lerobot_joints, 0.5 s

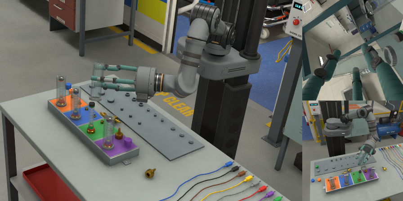R joints -73 37 54 103 -134 96 27, 647 202 256, 81 -58 -5, -16 -14 -98, 52. Torso joints 773. Base. Camera 1232 1496 990, -46 -74 -50, -87 48 9
{"j1.pos": -73.4, "j2.pos": 36.8, "j3.pos": 53.8, "j4.pos": 103.2, "j5.pos": -134.5, "j6.pos": 96.5, "j7.pos": 26.6, "grip.pos": 41, "t1.pos": 772.6, "forward.pos": 0.0, "left.pos": 0.0, "turn_left.pos": 0.0}

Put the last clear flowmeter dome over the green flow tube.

{"j1.pos": -72.9, "j2.pos": 38.3, "j3.pos": 55.4, "j4.pos": 100.6, "j5.pos": -135.7, "j6.pos": 95.5, "j7.pos": 8.5, "grip.pos": 37, "t1.pos": 772.5, "forward.pos": 0.0, "left.pos": 0.1, "turn_left.pos": 0.0}
